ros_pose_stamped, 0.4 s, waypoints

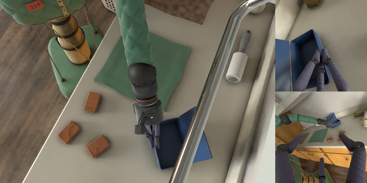R 516 -246 296, 35 92 -18, 93 -34 10, 102. L 845 188 36, 75 -12 -65, -15 -99 0, 8. Camera 916 115 802, -32 11 -94, 36 93 -2
right_pose: {position: {x: 0.5160, y: -0.2464, z: 0.2958}, orientation: {x: -0.611, y: -0.467, z: -0.545, w: 0.334}}
right_gripper: {position: 0.1019}
left_pose: {position: {x: 0.8449, y: 0.1882, z: 0.0358}, orientation: {x: 0.905, y: -0.069, z: 0.419, w: 0.033}}
left_gripper: {position: 0.0076}

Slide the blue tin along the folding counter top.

right_pose: {position: {x: 0.5158, y: -0.2465, z: 0.2959}, orientation: {x: -0.611, y: -0.467, z: -0.545, w: 0.334}}
left_pose: {position: {x: 0.8450, y: 0.1883, z: 0.0385}, orientation: {x: 0.904, y: -0.069, z: 0.421, w: 0.033}}
left_gripper: {position: 0.0000}
